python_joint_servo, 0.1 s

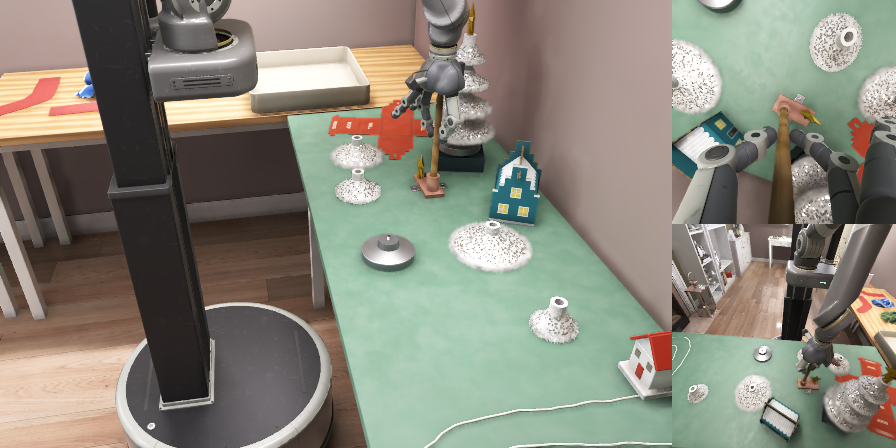R joints -23 46 -24 109 24 37 -149, 573 26 172, 0 0 -100, -42 91 0, 16, tips 0 -22 176, 30 119 162, 0 17 178, -30 125 157. Torso joints 899. Camera 147 -1252 793, 12 83 -55, 99 -15 -2
arm.servo_j([-0.397, 0.811, -0.422, 1.897, 0.425, 0.650, -2.597])
arm.gripper.move(0.016)
arm.move_thumb(0.000, -0.022, 0.176)
arm.move_index(0.030, 0.119, 0.162)
arm.move_middle(0.000, 0.017, 0.178)
arm.move_ring(-0.030, 0.125, 0.157)
torso.move(0.899)

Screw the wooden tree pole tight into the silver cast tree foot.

arm.servo_j([-0.395, 0.809, -0.421, 1.900, 0.427, 0.647, -2.599])
arm.gripper.move(0.000)
arm.move_thumb(0.000, -0.016, 0.176)
arm.move_index(0.030, 0.125, 0.157)
arm.move_middle(0.000, 0.011, 0.178)
